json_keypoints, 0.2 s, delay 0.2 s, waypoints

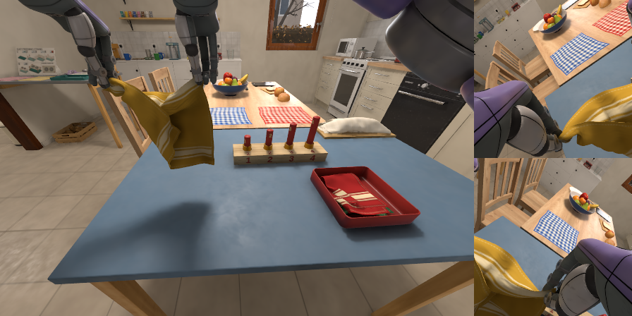R 595 53 283, -5 -1 -100, 100 1 -5, 0, tips 16 43 122, 22 55 125, 4 52 123, -13 51 122. L 593 230 282, -5 -1 -100, -100 0 5, 0, tips 13 -40 125, 20 -52 126, 5 -47 126, -12 -47 122. Base. Camera 234 -4 338, 82 -4 -57, -5 -100 0
{"right": {"points": [600.3, 53.9, 402.9, 584.7, 52.9, 283.5, 604.6, 53.1, 282.5], "thumb": [15.9, 43.3, 121.8], "index": [22.1, 55.4, 124.9], "middle": [3.8, 52.0, 123.4], "ring": [-12.5, 50.5, 122.0]}, "left": {"points": [599.6, 230.9, 401.9, 583.1, 230.2, 282.6, 603.0, 230.2, 281.5], "thumb": [13.1, -40.5, 125.0], "index": [20.1, -52.3, 126.2], "middle": [4.5, -46.8, 125.5], "ring": [-12.2, -46.8, 121.8]}, "base": [0.0, 0.0, 0.000]}

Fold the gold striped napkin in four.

{"right": {"points": [597.3, 51.7, 416.3, 582.5, 45.6, 296.9, 602.5, 45.6, 296.1], "thumb": [17.0, 58.2, 115.3], "index": [20.5, 43.1, 119.7], "middle": [3.9, 50.5, 122.5], "ring": [-12.5, 51.4, 122.0]}, "left": {"points": [597.1, 227.8, 383.6, 581.0, 222.8, 264.4, 601.8, 222.8, 263.4], "thumb": [17.0, -60.5, 117.7], "index": [19.5, -39.3, 121.1], "middle": [4.8, -41.8, 122.9], "ring": [-12.2, -47.6, 121.8]}, "base": [0.6, -0.1, 0.000]}
